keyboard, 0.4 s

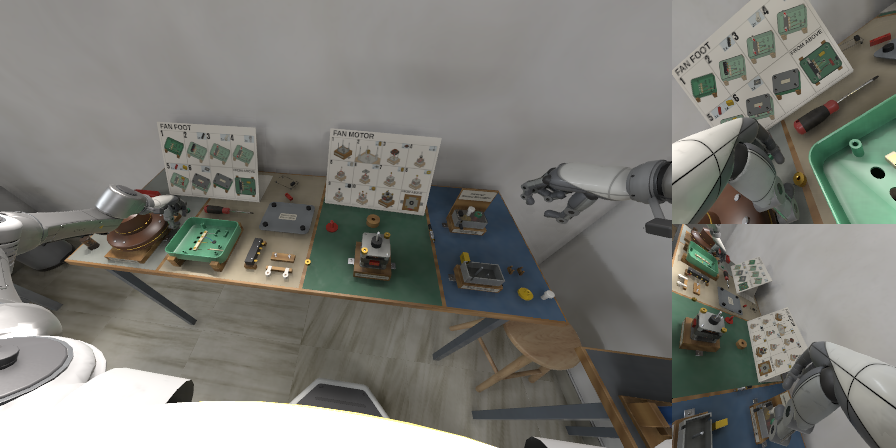R 447 351 352, 11 96 25, -59 -14 80, 12, tips 16 30 123, 18 71 124, 6 47 80, -11 43 71. L -596 641 580, 0 100 1, -5 1 -100, 16, tips 16 -28 122, 18 -74 123, 7 -47 81, -11 -43 71. Base. Head 7 49. Camera 680, 0 75 66, 100 0 0

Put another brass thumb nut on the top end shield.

L> d3 f26 x1
